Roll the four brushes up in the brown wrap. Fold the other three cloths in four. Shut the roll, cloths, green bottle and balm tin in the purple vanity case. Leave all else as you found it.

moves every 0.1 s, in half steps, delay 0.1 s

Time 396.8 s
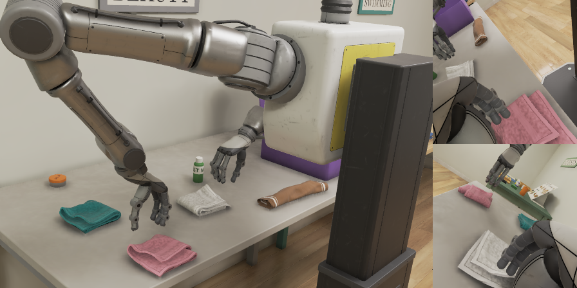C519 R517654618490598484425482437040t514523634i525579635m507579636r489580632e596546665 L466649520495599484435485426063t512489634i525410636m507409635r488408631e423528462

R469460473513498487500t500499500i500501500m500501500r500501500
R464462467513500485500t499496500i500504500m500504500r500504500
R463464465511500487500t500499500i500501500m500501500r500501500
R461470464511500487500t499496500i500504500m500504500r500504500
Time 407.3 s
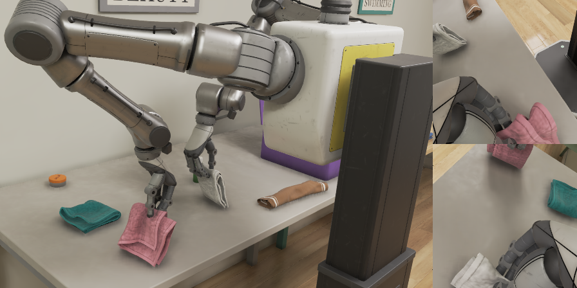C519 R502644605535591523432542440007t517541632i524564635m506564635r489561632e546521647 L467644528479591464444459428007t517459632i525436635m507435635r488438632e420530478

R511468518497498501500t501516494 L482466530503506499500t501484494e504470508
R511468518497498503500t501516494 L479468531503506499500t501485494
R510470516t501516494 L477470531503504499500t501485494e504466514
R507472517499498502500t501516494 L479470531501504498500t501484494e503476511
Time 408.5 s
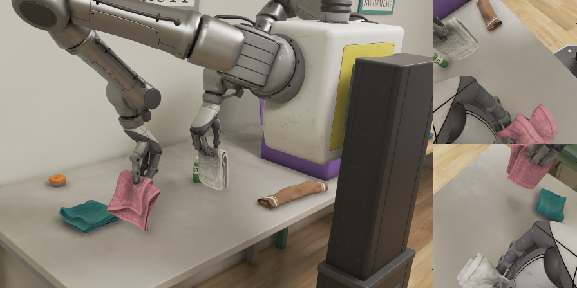C519 R504631614531593521432537436006t517542633i525564636m506564635r489560632e558513652 L457631544480593468439463430007t517458632i525436635m507435635r488438632e422517484

Rt501517494i498487495 Lt501485494
Rt501517494i498487495 Lt501485494
Rt501517493 Lt501485494
Rt501517493 Lt501485494
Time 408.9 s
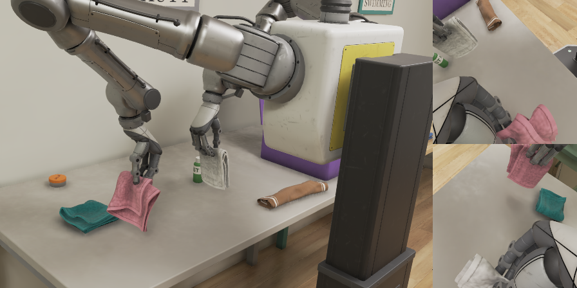C519 R504631614531593521432537436006t517542633i525564636m507564635r489560632e558513652 L457631544480593468439463430007t517458632i525436635m507435635r488438632e422517484

Rt501517493 Lt501485494
Rt501517493 Lt501485494
Rt501517493 Lt501485494
Rt501517493 Lt501485494
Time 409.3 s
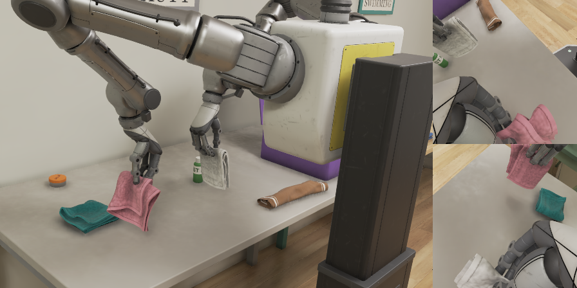C519 R504631614531593521432537436006t517542633i525564636m507564635r489560632e558513652 L457631544480593468439463430007t517458632i525436635m507435635r488438632e422517484

Rt501517493 Lt501485494
Rt501517493 Lt501485494
Rt501517494 Lt501485494
Rt501517494 Lt501485494
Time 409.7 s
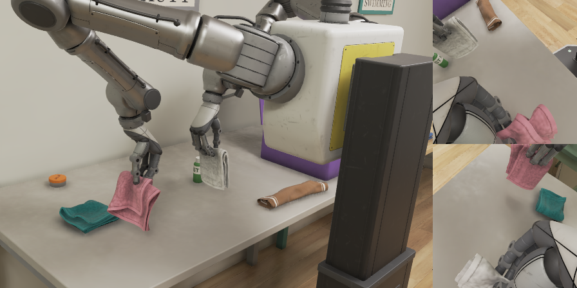C519 R504631614531593521432537436006t517542633i525564636m507564635r489560632e558513652 L457631544480593468439463430007t517458632i525436635m507435635r488438632e422517484

Rt501517493 Lt501485494
Rt501517493 Lt501485494
Rt501517493 Lt501485494
Rt501517493 Lt501485494
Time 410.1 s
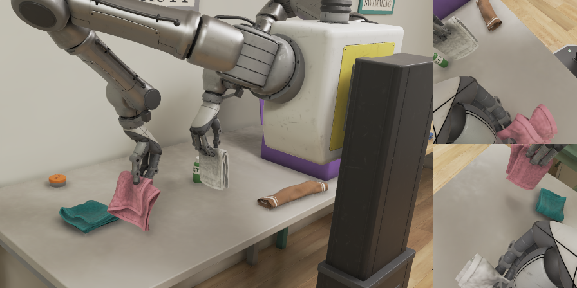C519 R504631614531593521432537436006t517542633i525564636m507564635r489560632e558513652 L457631544480593468439463430007t517458632i525436635m507435635r488438632e422517484

Rt501517493 Lt501485494
Rt501517493 Lt501485494
Rt501517494 Lt501485494
Rt501517494 Lt501485494
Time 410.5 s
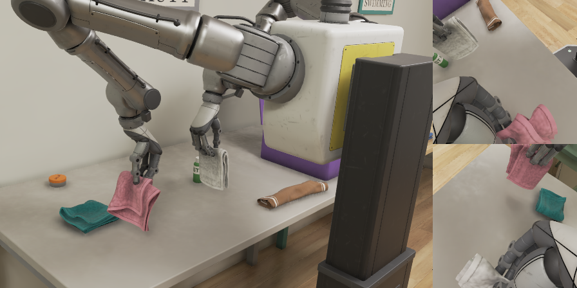C519 R504631614531593521432537436006t517541633i525564636m507564635r489560632e558513652 L457631544480593468439463430007t517458632i525436635m507435635r488438632e422517484

Rt501517493 Lt501485494
Rt501517493 Lt501485494
Rt501517493 Lt501485494
Rt501517493 Lt501485494
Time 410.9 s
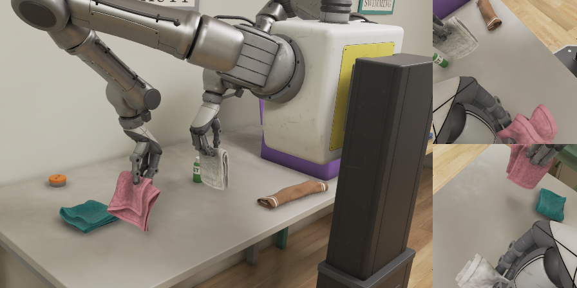C519 R504631614531593521432537436006t517542633i525564636m507564635r489560632e558513652 L457631544480593468439463430007t517458632i525436635m507435635r488438632e422517484

Rt501517493 Lt501485494
Rt501517493 Lt501485494
Rt501517494 Lt501485494
Rt501517494 Lt501485494
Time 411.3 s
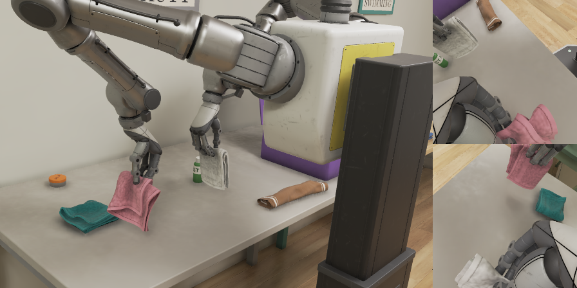C519 R504631614531593521432537436006t517541633i525564636m507564635r489560632e558513652 L457631544480593468439463430007t517458632i525436635m507435635r488438632e422517484

Rt501517493 Lt501485494
Rt501517493 Lt501485494
Rt501517493 Lt501485494
Rt501517493 Lt501485494
Rt501517493 L502498501t501485494
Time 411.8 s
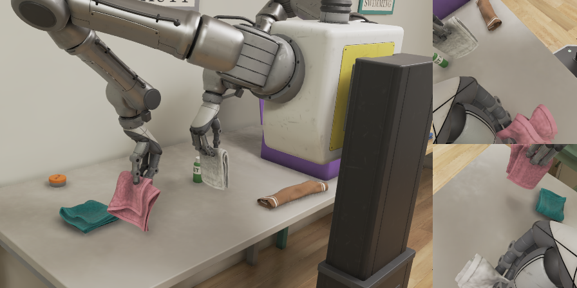C519 R504631614531593521432537436006t517542633i525564636m507564635r489560632e558513652 L457631544480593468439463430007t517458632i525436635m507435635r488438632e422517484

R503492505t501517493 L498492508501502498500t501485494
R503484511t501517494 L494484517t501485494
R503476518497498501500t501517494 L491476529503502499500t501485494
R501472521t501517493 L489470534t501485494
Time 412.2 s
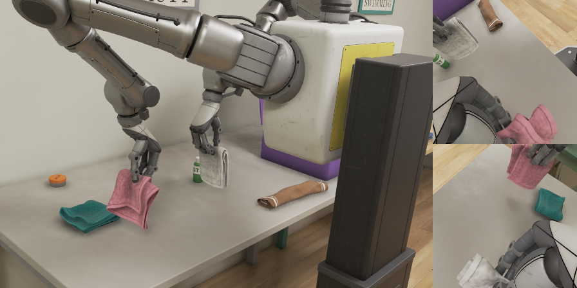C519 R504629615531593521432537436006t517541633i525564636m507564635r489560632e560510652 L455629546481593469438464430007t517458632i525436635m507434635r488438632e423514486

R502468526497500503500t501517493 L486466537503504499500t501485494
R501464530t501517493 L484464543t501485494
R500462532499498502500t501517493 L483460547503504499500t501485494
R500460532497498501500t501517494 L480460548503504499500t501485494
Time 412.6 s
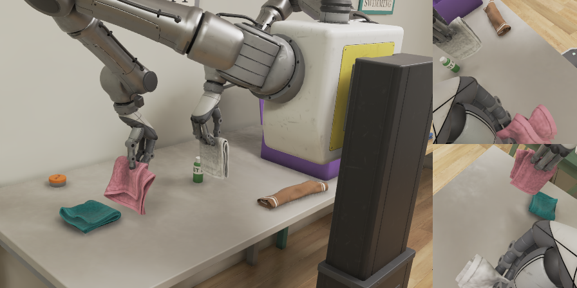C519 R504622621529594519432535435006t517542633i525564636m507564635r489560632e566506653 L452622555481594471436466431007t517458632i525436635m507434635r488438632e425509490

R500460532497498503500t501517494 L480458548503504499500t501485494
R500460532t501517494 L480460548503502499500t501485494
R501460530497500501500t501517493e526494504 L483460547503502497500t501485494
R501464528497500501500t501517493 L482462543t501485494e505496525
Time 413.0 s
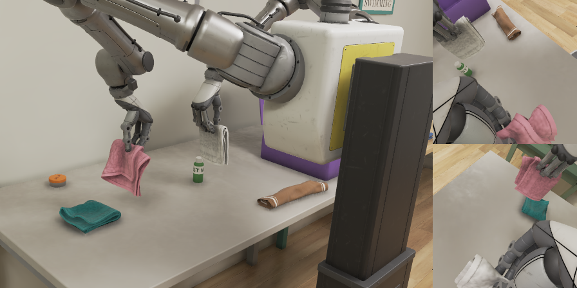C519 R504614628527595518432532434006t517542633i525564636m507564635r489560632e574504654 L447614565482595473434468432007t517458632i525436635m507434635r488438632e426507494

R498468525t501517493 L484466537503504499500t501485494
R499470523499500502500t501517494 L487470534t501485494
R501476517t501517494 L490478524501502498500t501485494
R502482513t501517494 L492482518t501485494
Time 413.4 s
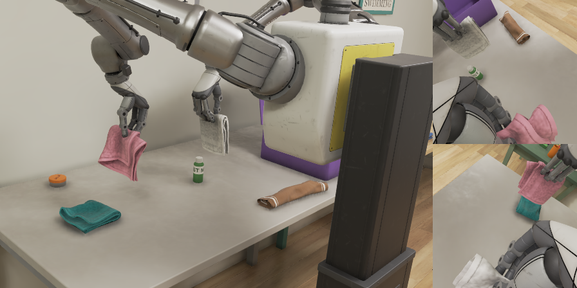C519 R503608633526595517432530433006t517542633i525564636m507564635r489560632e578504655 L444607574483595475432470433007t517458632i525436635m507434635r488438632e426506497

Rt501517493 L497490510t501485494
R503496499500498500500t501517493 Lt501485494
Rt501517493 Lt501485494
R503498499t501517494 Lt501485494
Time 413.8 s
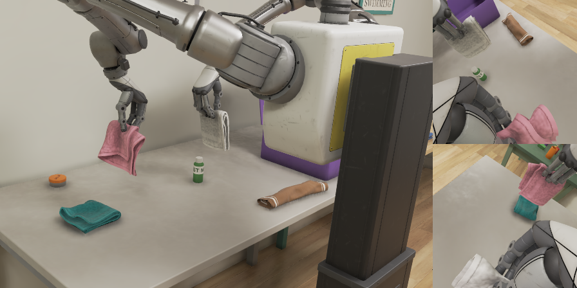C519 R503606635525595517432530433006t517542633i525564636m507564635r489560632e579504655 L443606576483595475432470433007t517458632i525436635m507434635r488438632e427506498

Rt501517494 Lt501485494
Rt501517494 Lt501485494
Rt501517493 L501500498t501485494
R501498496t501517493i498486495 L499500496t501485494
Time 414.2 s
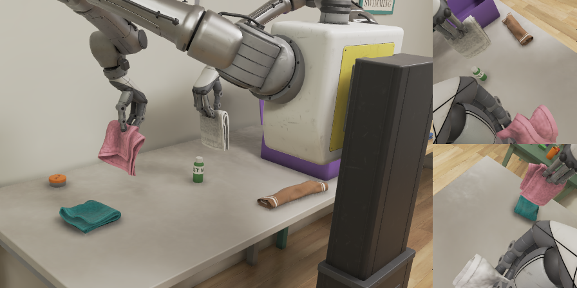C519 R503606635526595517432530433006t517542633i525564636m507564635r489560632e579504655 L443606576483595475432470433007t517458632i525436635m507434635r488438632e427506498

Rt501517493 Lt501485494
R501498498t501517493 Lt501485494
Rt501517494 Lt501485494
Rt501517494 Lt501485494
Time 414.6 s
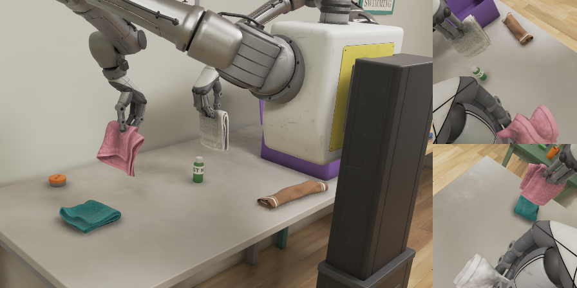C519 R503606635526595517432530433006t517542633i525564636m507564635r489560632e579504655 L443606575483595475432470433007t517458632i525436635m507434635r488438632e426506498

Rt501517493 Lt501485494 B500499500
Rt501517493m500492497r500497500 Lt501485494 B499496500
Rt501517493 Lt501485494 B499490500
R504498499499500502500t501517493 Lt501485494 B498483500
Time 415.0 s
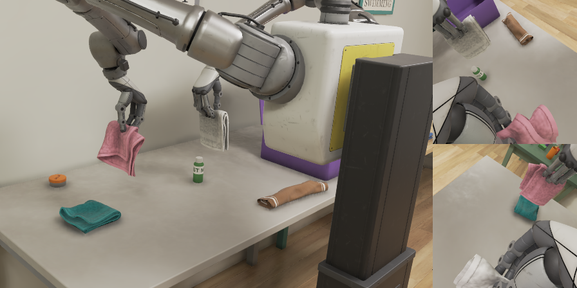C519 R503606635526595517432530433006t517542633i525564636m507564636r489559632e580504656 L443606576483595475432470433007t517458632i525436635m507434635r488438632e428506499

Rt501518493m499493497r500498499 Lt501485494 B497477500
Rt501518493 Lt501485494 B496472500
R506500500t501518493 Lt501485494 B496466500
Rt501518493 Lt501485494 B496460500
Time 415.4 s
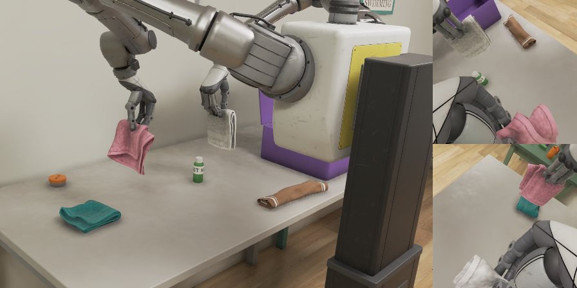C519 R512606642525595517432530433006t517542633i525564636m506564636r489559632e590504664 L452606582483595475432470433007t517458632i525436635m507434635r488438632e437506506

Rt501518493 Lt501485494 B495455500
Rt501518493 L504498501t501485494 B494450499
Rt501518493 Lt501485494 B493446499
Rt501518493 Lt501485494 B493442500
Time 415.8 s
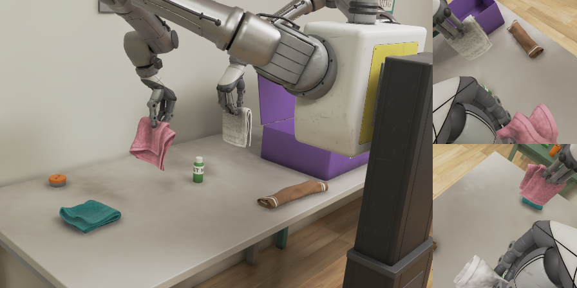C519 R527606654525595517432530433006t517542633i525564636m506564636r489559632e606504676 L467606595484595475432470433007t517458632i525436635m507434635r488438632e453506519

Rt501518493 Lt501485494 B492438500
Rt501518493 Lt501485494 B492434500
Rt501518493 Lt501485494 B492431499
Rt501518493 Lt501485494 B492429500
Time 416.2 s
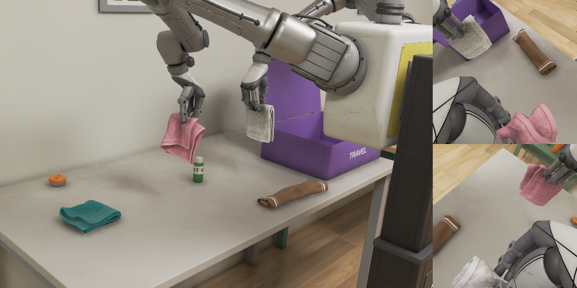C519 R549606670525595517432530433006t517542633i525564636m506564636r489559632e628504693 L488606611483595475432470433007t517458632i525436635m507434635r488438632e475506536

Rt501518493 Lt501485494 B491428500
Rt501518493 Lt501485494 B491426500
Rt501518493 Lt501485494 B490425499
Rt501518493 Lt501485494 B490424499
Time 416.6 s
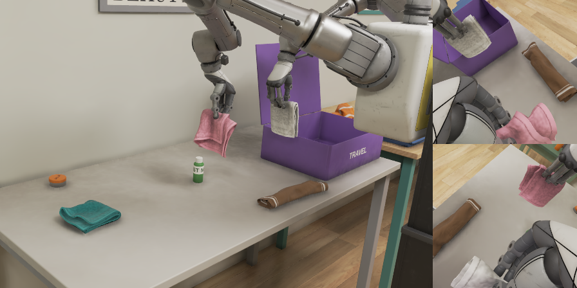C519 R577606692525595517432530433006t517542633i525564636m506564636r489559632e653504713 L516606633483595475432470433007t517458632i525436635m507434635r488438632e500506555

Rt501518493 Lt501485494 B491425499
Rt501518493 Lt501485494 B491425500
Rt501518493 Lt501485494 B491427500
Rt501518493 Lt501485494 B491428500
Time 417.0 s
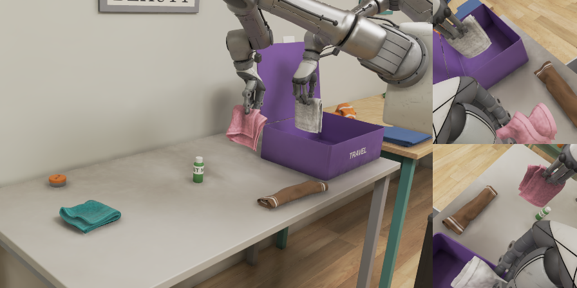C519 R599606710525595516432529433006t517542633i525564636m506564636r489559632e679504732 L539606650483595475432470433007t517458632i525436635m507434635r488438632e525506575

Rt501518493 Lt501485494 B492431500
Rt501518493 Lt501485494 B492433500
Rt501518493 Lt501485494 B492436499
Rt501518493 Lt501485494 B493440499
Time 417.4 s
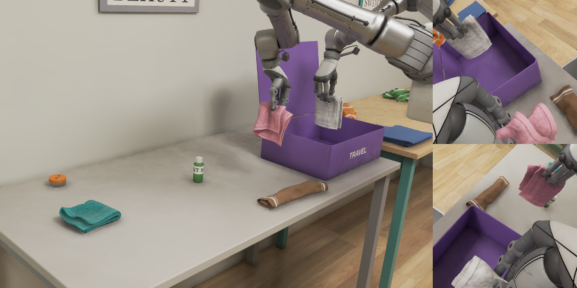C519 R623606728525595516432529433006t517542633i525564636m506564636r489559632e702504750 L562606668483595475432470433007t517458632i525436635m507434635r488438632e548506593

Rt501518493 Lt501485494 B493444500
Rt501518493 Lt501485494 B494448500
Rt501518493 Lt501485494 B494453500
Rt501518493 Lt501485494 B495458500
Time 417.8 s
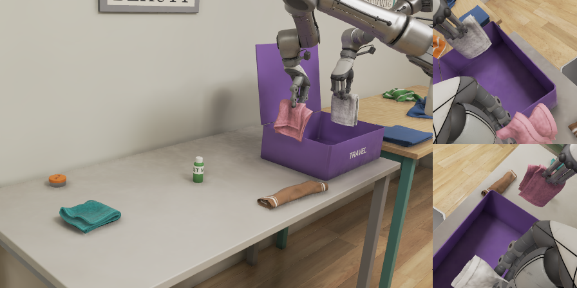C519 R641606742525595516432529433006t517542633i525564636m506564636r489559632e719504764 L581606683483595475432470433007t517458632i525436635m507434635r488438632e566506607

Rt501518493 Lt501485494 B495463500
Rt501518493 Lt501485494 B496469500
Rt501518493 Lt501485494 B497475500
Rt501518493 Lt501485494 B498481500
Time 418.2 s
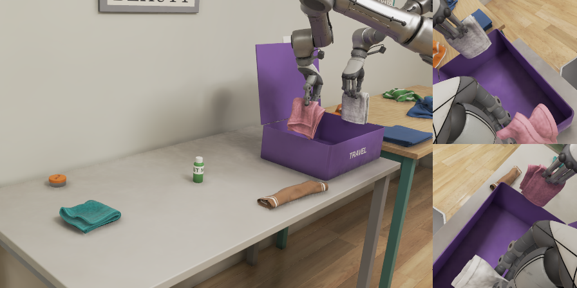C519 R653606751525595516432529433006t517542633i525564636m506564636r489559632e730504772 L593606692483595474432470433007t517458632i525436635m507434635r488438632e577506615

Rt501518493 Lt501485494 B499486500
Rt501518493 Lt501485494 B499493500
Rt501518493 Lt501485494
Rt501518493 Lt501485494
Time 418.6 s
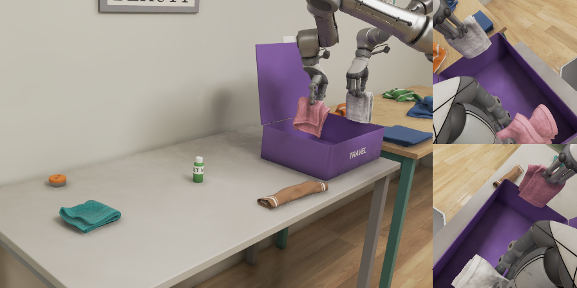C519 R657606755525595516432529433006t517542633i525564636m506564636r489559632e733504774 L597606695483595474432470433007t517458632i525436635m507434635r488438632e580506617

Rt501518493 Lt501485494
Rt501518493 Lt501485494
Rt501518493 Lt501485494
Rt501518493 Lt501485494
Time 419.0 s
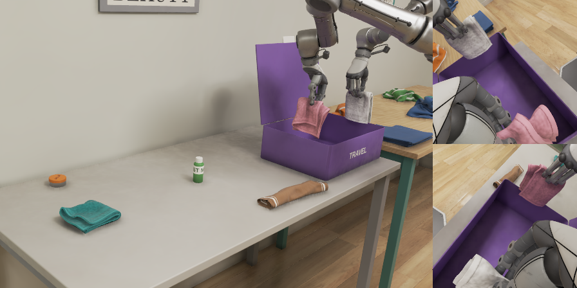C519 R657606754525595517432530433006t517542633i525564636m506564636r489559632e733504774 L596606695483595475432470433007t517458632i525436635m507434635r488438632e580506617

Rt501518493 Lt501485494
Rt501518493 Lt501485494
Rt501518493 Lt501485494
Rt501518493 Lt501485494
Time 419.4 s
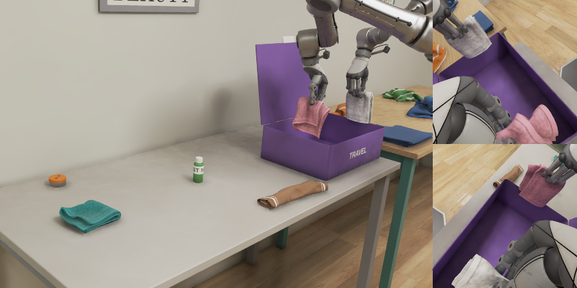C519 R657606754525595517432530433006t517542633i525564636m506564636r489559632e733504774 L596606695483595475432470433007t517458632i525436635m507434635r488438632e580506617

Rt501518493 Lt501485494
Rt501518493 Lt501485494
Rt501518493 Lt501485494
Rt501518493 Lt501485494
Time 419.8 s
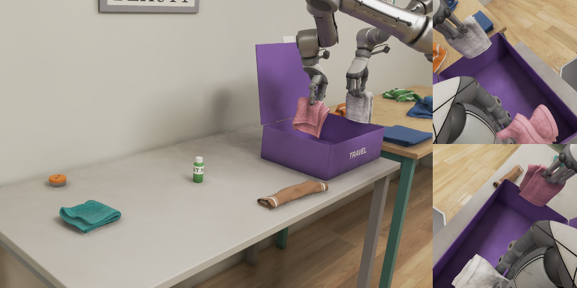C519 R657606754525595517432530433006t517542633i525564636m506564636r489559632e733504774 L596606695483595475432470433007t517458632i525436635m507434635r488438632e580506617

Rt501518493 Lt501485494
Rt501518493 Lt501485494
Rt501518493 Lt501485494
Rt501518493 Lt501485494
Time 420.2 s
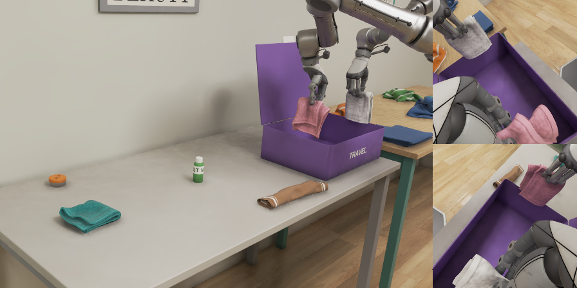C519 R657606754525595517432530433006t517542633i525564636m506564636r489559632e733504774 L596606695483595475432470433007t517458632i525436635m507434635r488438632e580506617

Rt501518493 Lt501485494
Rt501518493 Lt501485494
Rt501518493 Lt501485494
Rt501518493 Lt501485494
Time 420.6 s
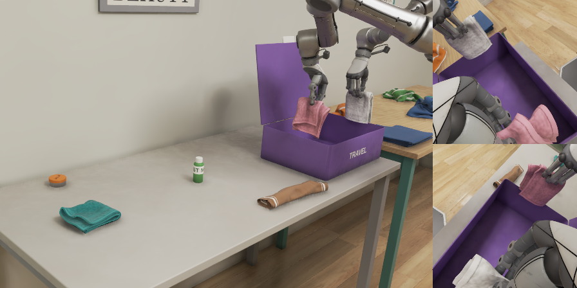C519 R657606754525595517432530433006t517542633i525564636m506564636r489559632e733504774 L596606695483595475432470433007t517458632i525436635m507434635r488438632e580506617

Rt501518493 Lt501485494
Rt501518493 Lt501485494
Rt501518493 Lt501485494
Rt501518493 Lt501485494
Rt501518493 Lt501485494
R500498500t501518493 Lt501485494
R490500505t501518493 Lt501485494
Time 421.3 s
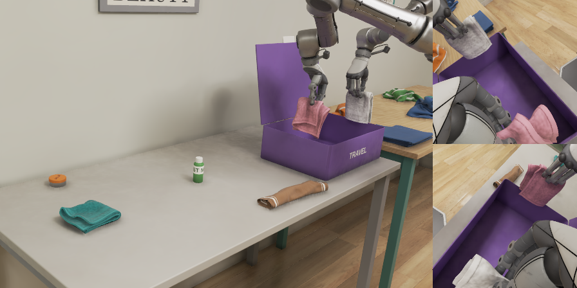C519 R657606754525595517432530433006t517542633i525564636m506564636r489559632e733504774 L596606695483595475432470433007t517458632i525436635m507434635r488438632e580506617

R479500512t501518493 Lt501485494
R470502520t501518493 Lt501485494
R465504524503500499500t501518493 Lt501485494
R462506527t501518493 Lt501485494
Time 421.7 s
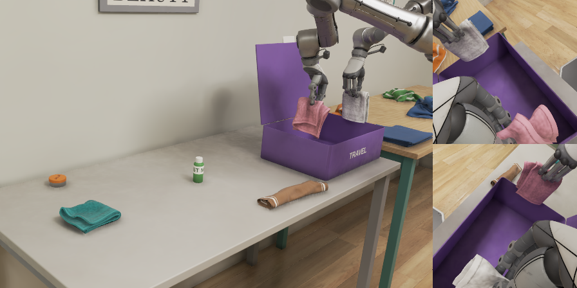C519 R652607758525595517432530433006t517542633i525564636m506564636r489559632e729507774 L596606695483595475432470433007t517458632i525436635m507434635r488438632e580506617

R457508528t501518493e455526496 Lt501485494
R459508529503498499500t501518493 Lt501485494
R463510530t501518493 Lt501485494
R467514529503500499500t501518493 Lt501485494
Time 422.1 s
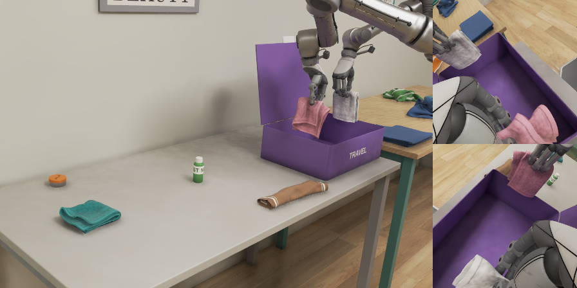C519 R643609764527595518433532433006t517542633i525563636m506564636r489559632e721512774 L596606695483595475432470433007t517458632i525436635m507434635r488438632e580506617

R469522530503500499500t501518493 Lt501485494
R471532531505500497500t501518493 Lt501485494
R474540529505500497500t501518493e455540490 Lt501485494
R479546525505500497500t502518493e456538488 Lt501485494
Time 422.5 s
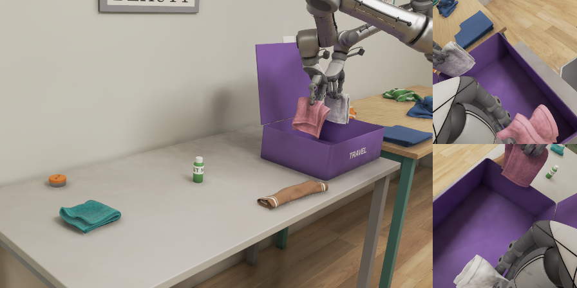C519 R636615771529594519433534434006t517541633i525563636m506564636r489559632e713520773 L596606695483595475432470433007t517458632i525436635m507434635r488438632e580506617

R484548516505500497500t502518493e463542490 Lt501485494
R493548508505500497500t502518493e471540493 Lt501485494
R501548503505498497500t502518493 Lt501485494
R504550499505498497500t502518493 Lt501485494
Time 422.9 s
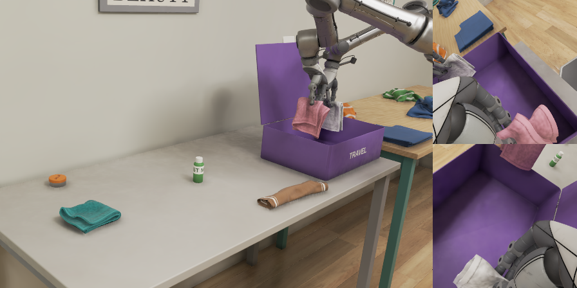C519 R633625775532592522434538435006t517541633i525563636m506563636r489559632e707527771 L596606695483595475432470433007t517458632i525436635m507434635r488438632e580506617

R504552499505500497500t502518493 Lt501485494
R504550499505500497500t502518493 Lt501485494
R504544501505500497500t502518493 Lt501485494
R504538499503500497500t502518493e478528489 Lt501485494
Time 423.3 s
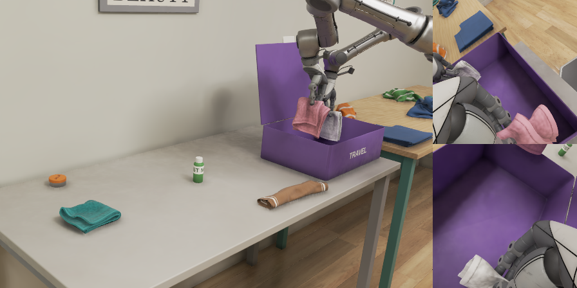C519 R633636775534591525435542436006t517541633i525563636m506563635r489559632e704534770 L596606695483595475432470433007t517458632i525436635m507434635r488438632e580506617

R504526499503500499500t502518493 Lt501485494
R503512499t502518493 Lt501485494
Rt502518493 Lt501485494
Rt502518493 Lt501485494
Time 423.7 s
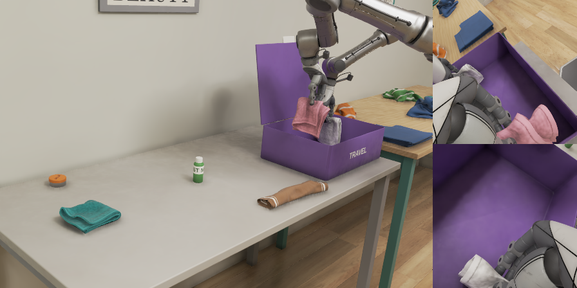C519 R634641775535590526436543437006t517541633i525563636m506563635r489559632e702535769 L596606695483595475432470433007t517458632i525436635m507434635r488438632e580506617

Rt502518493 Lt501485494
Rt502518493 Lt501485494
Rt502518493 Lt501485494
Rt502518493 Lt501485494
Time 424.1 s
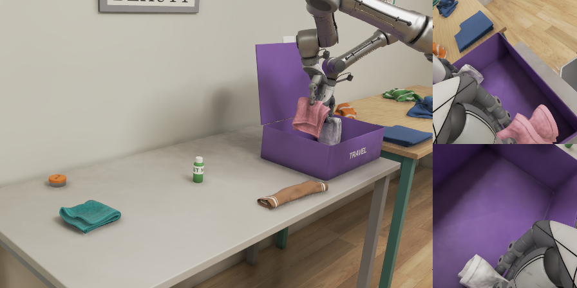C519 R634641775535590526436543437006t517541633i525563636m506563635r489559632e702535769 L596606695483595475432470433007t517458632i525436635m507434635r488438632e580506617

Rt502518493 Lt501485494
Rt502518493 Lt501485494
Rt502518493 Lt501485494
Rt502518493 Lt501485494
